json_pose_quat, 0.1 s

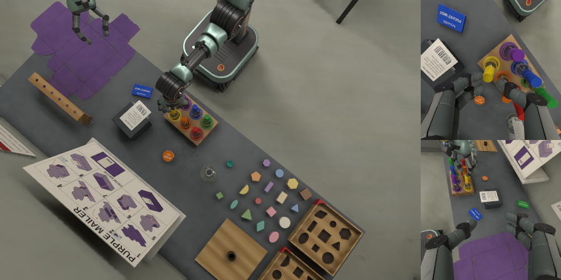R 665 -76 332, 37 57 -73, 93 -29 25, 48, tips 0 -33 145, 12 33 146, -12 32 146. L 672 253 161, 6 -5 -100, -70 71 -8, 21, tips 0 18 144, 12 -22 146, -12 -17 145. Base. Camera 838 569 1303, -13 -10 -99, -62 78 0
{"right": {"position": [0.665, -0.076, 0.332], "rotation": [0.113, -0.721, -0.587, -0.351], "gripper": 0.048, "thumb": [0.000, -0.033, 0.145], "index": [0.012, 0.033, 0.146], "middle": [-0.012, 0.032, 0.146]}, "left": {"position": [0.672, 0.253, 0.161], "rotation": [0.016, -0.381, 0.924, -0.035], "gripper": 0.021, "thumb": [0.000, 0.018, 0.144], "index": [0.012, -0.022, 0.146], "middle": [-0.012, -0.017, 0.145]}, "base": [0.000, 0.000, 0.000]}

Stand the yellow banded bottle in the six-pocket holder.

{"right": {"gripper": 0.049}, "left": {"position": [0.673, 0.253, 0.201], "rotation": [0.015, -0.381, 0.924, -0.035], "gripper": 0.025, "thumb": [0.000, 0.021, 0.145], "index": [0.012, -0.022, 0.147], "middle": [-0.012, -0.021, 0.146]}}
